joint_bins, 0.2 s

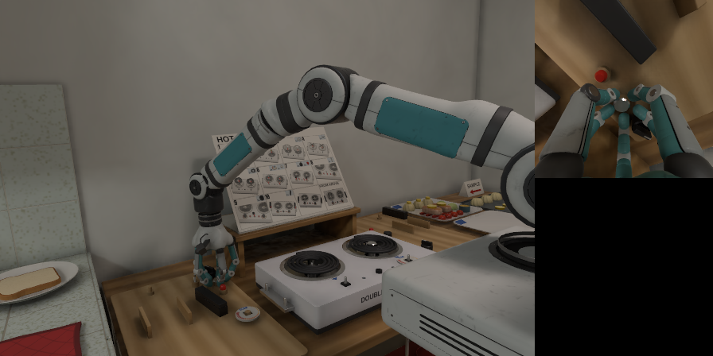R joints -23 62 62 0 57 22, 689 263 26, -2 -1 -100, 100 2 -2, 31, tips 0 -24 147, 22 -7 146, 13 19 146, -14 19 147, -22 -7 146. Torso joints 694. Base. Camera -159 554 446, 87 -47 -18, -48 -87 -5

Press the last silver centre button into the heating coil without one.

128 126 132 129 122 128 50 128 128 128 128 128 128 128 128 128 128 128 128 128 128 128 128 128 128 128
